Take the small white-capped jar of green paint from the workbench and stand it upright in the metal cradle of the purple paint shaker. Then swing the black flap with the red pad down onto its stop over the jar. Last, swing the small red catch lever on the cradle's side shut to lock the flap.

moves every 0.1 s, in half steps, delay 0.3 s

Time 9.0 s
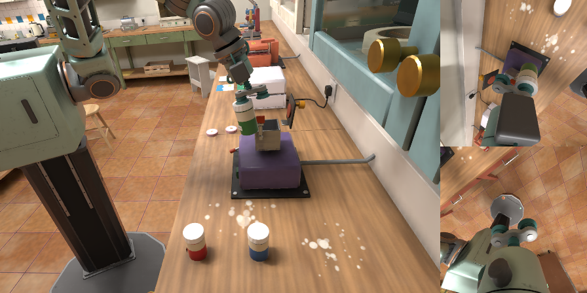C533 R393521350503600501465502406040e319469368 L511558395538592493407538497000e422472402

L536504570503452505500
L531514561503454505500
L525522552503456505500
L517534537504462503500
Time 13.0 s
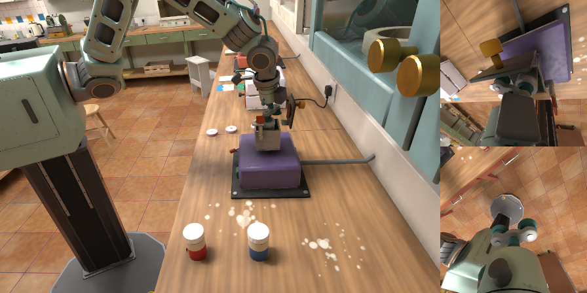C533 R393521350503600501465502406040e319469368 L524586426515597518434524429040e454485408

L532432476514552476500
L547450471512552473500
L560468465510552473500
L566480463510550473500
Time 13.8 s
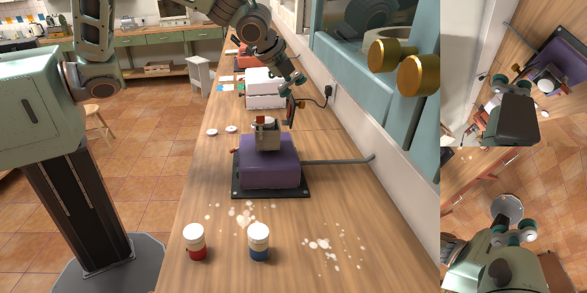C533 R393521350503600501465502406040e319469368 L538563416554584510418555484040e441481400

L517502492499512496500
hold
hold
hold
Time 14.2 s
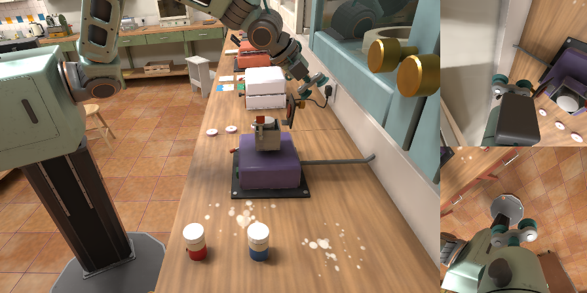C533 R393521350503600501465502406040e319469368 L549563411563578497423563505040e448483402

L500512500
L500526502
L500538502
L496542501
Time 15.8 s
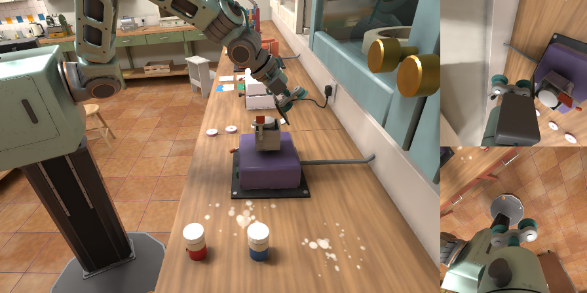C533 R393521350503600501465502406040e319469368 L536571412564577495423564506040e443482400

L473522504
L477526503
L488526502
L496524501
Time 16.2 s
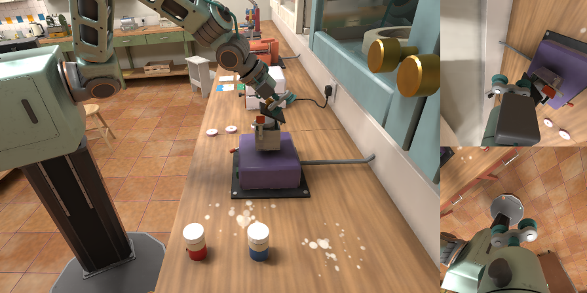C533 R393521350503600501465502406040e319469368 L529574413564577495423564506040e440481398

L504522501
L506524501
L506524501
L504522503
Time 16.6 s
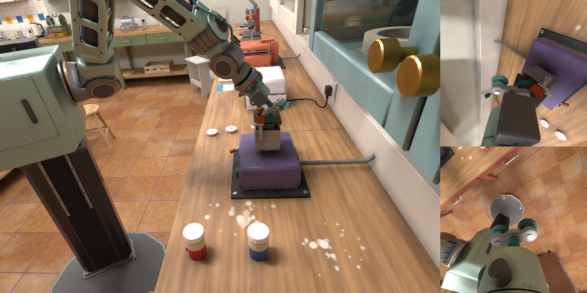C533 R393521350503600501465502406040e319469368 L526579413564577495423564506040e441482397

L499520504
hold
hold
hold
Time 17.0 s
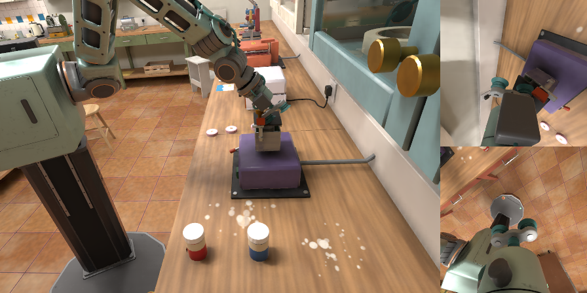C533 R392521350503600501465502406040e319469368 L528581412564577495423564505040e444484397

L494518497
L494520489
L492522483
L493522479
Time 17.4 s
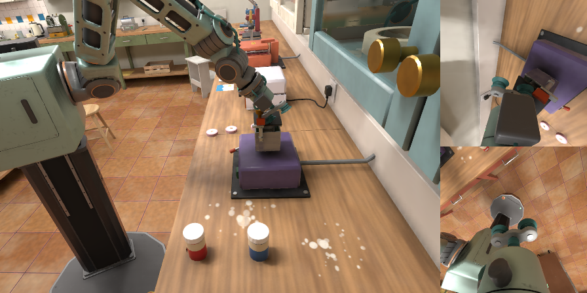C533 R392521350503600501465502406040e319469368 L528581412563577495423563506040e444484397

L493522477
L494522475
L491520478
L491514476
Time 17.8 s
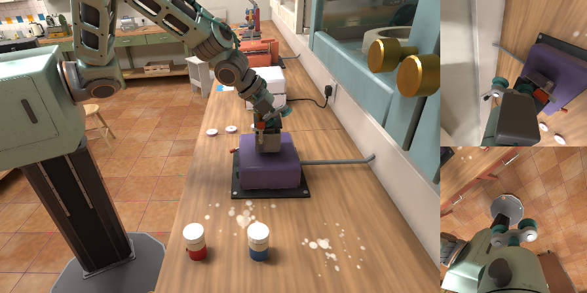C533 R392521350503600501465502406040e319469368 L528582408563577496423563506040e443485394

L490510472
L490506470
L488498470
L490492474501500496500
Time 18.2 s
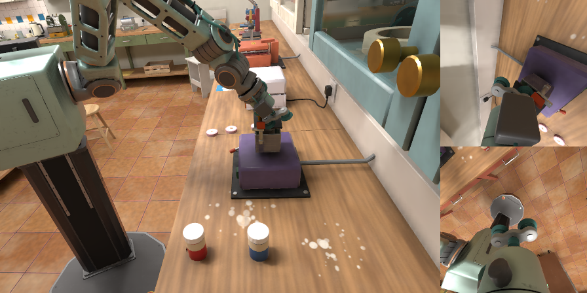C533 R393520351503600501465502406040e319469368 L528583407563578495423563507040e442486392

L494488489501512496500
L497486506498524498500
L500488512498530500500e518482539
L502488510500532500500
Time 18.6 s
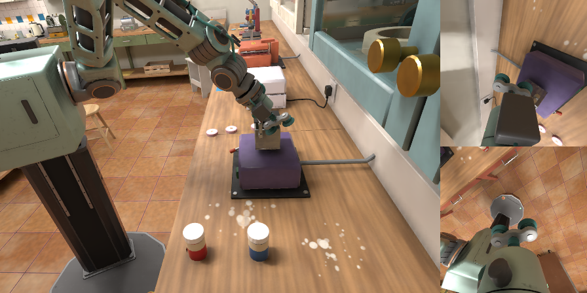C533 R392521349503600501464502407040e319470368 L526582401563577494423563509040e439486390

L499490504500534500500
L494490499500532500500
L488494500500520500500
L482498499498510500500
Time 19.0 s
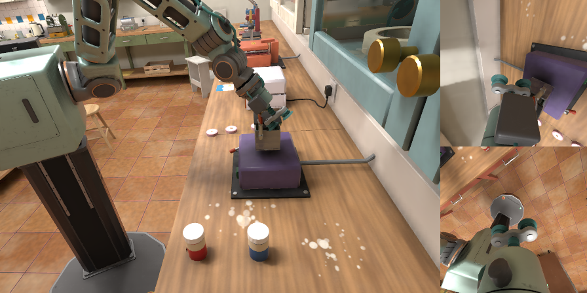C533 R393520351503600501465502406040e319469368 L526580403560577480427563525040e442483398

L478500501
L473502502
L471504504
L471504506
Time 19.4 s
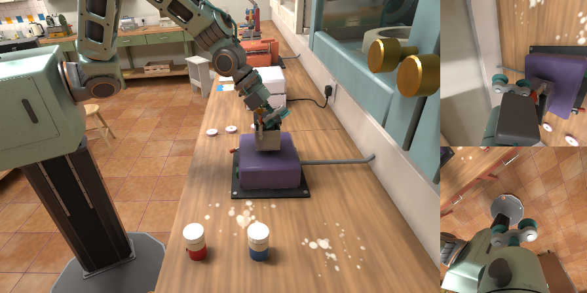C533 R393521350503600501465502406040e319469368 L524578403557577471431564534040e445480405

L473502506
L471502506
hold
hold
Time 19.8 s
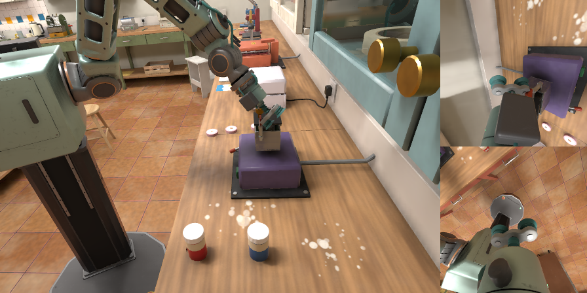C533 R394521350502600501465502406040e319469368 L522578403558576471432564535040e443479405

L473502506
hold
L475502506
L481502505
L489500504
L502500502
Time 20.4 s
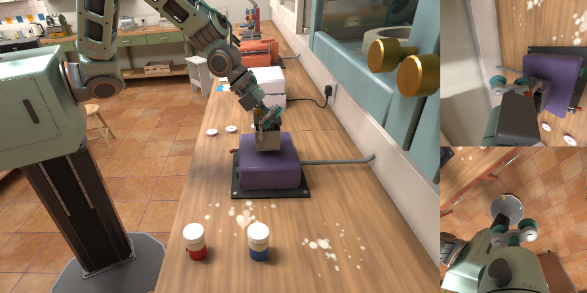C533 R394521350502600501465502406040e319469368 L522578403558576471432565535040e442478405

L514496502
L520484501
L520468501
L510454500
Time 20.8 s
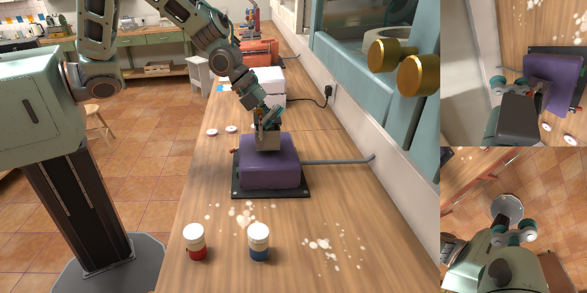C533 R393521350503600501465502406040e319469368 L523578403557577471431564535040e443479405

L494442499
L467438501
L447440504
L433444504e415470497
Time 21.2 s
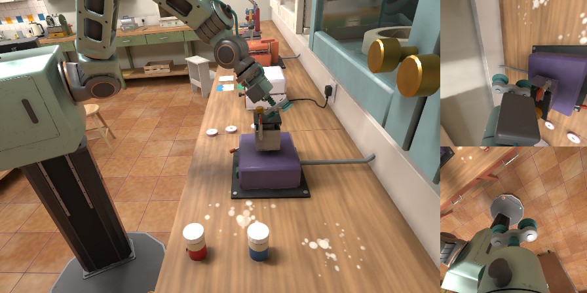C533 R393521350503600501465502406040e319469368 L526572403557577472431564534040e442478406

L430450506e414484477
L443460504e427492475
L460472500e447494488
L480486499e472494500
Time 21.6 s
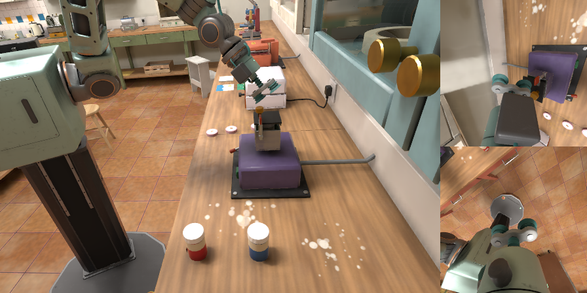C533 R393520350503600501465502406040e320469368 L516560404557577472431564534040e427471408

hold
L502500502
hold
hold
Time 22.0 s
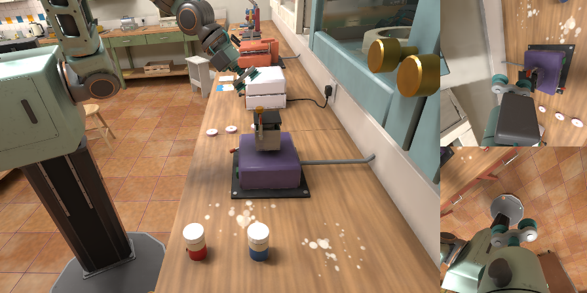C533 R392521350503600501465502406040e319469368 L507553404557577472431564534040e415470405

L498500500
hold
hold
hold
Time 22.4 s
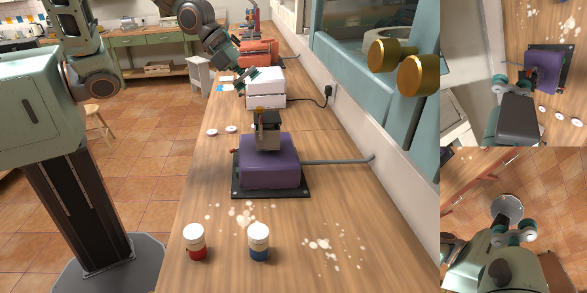C533 R393521350503600501465502406040e319469368 L507553404557577472431564534040e415469405

hold
hold
hold
hold
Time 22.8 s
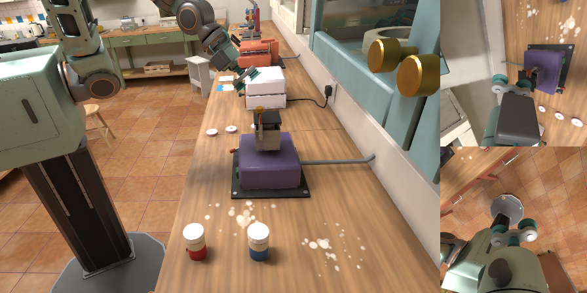C533 R393521350503600501465502406040e319469368 L507553404557577472431564534040e415469405

hold
hold
hold
hold
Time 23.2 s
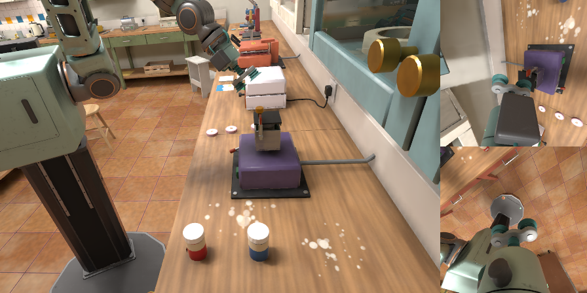C533 R393521350503600501465502406040e319469368 L507553404557577472431564534040e415469405

done
